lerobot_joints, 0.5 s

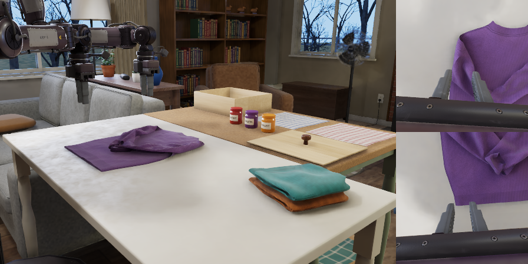R joints -2 7 -63 102 13 -95 29, 247 68 161, 0 0 -100, 37 -93 0, 25. L joints 7 -3 1 86 -34 -94 54, 479 173 161, 0 -1 -100, 36 -93 1, 34. Torso joints 922. Base. Camera 255 -1188 367, 29 92 -26, 95 -30 0
{"right_j1.pos": -2.3, "right_j2.pos": 7.2, "right_j3.pos": -62.9, "right_j4.pos": 102.0, "right_j5.pos": 12.6, "right_j6.pos": -94.6, "right_j7.pos": 28.7, "right_grip.pos": 23, "left_j1.pos": 7.3, "left_j2.pos": -2.6, "left_j3.pos": 0.9, "left_j4.pos": 86.4, "left_j5.pos": -33.9, "left_j6.pos": -94.2, "left_j7.pos": 54.3, "left_grip.pos": 31, "t1.pos": 921.6, "forward.pos": 0.0, "left.pos": 0.0, "turn_left.pos": 0.0}

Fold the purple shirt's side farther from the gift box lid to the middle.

{"right_j1.pos": -2.2, "right_j2.pos": 7.2, "right_j3.pos": -63.2, "right_j4.pos": 101.9, "right_j5.pos": 13.2, "right_j6.pos": -94.6, "right_j7.pos": 28.4, "right_grip.pos": 23, "left_j1.pos": 7.3, "left_j2.pos": -2.6, "left_j3.pos": 0.8, "left_j4.pos": 86.4, "left_j5.pos": -33.8, "left_j6.pos": -94.1, "left_j7.pos": 54.4, "left_grip.pos": 31, "t1.pos": 869.8, "forward.pos": -0.3, "left.pos": -0.1, "turn_left.pos": 0.0}
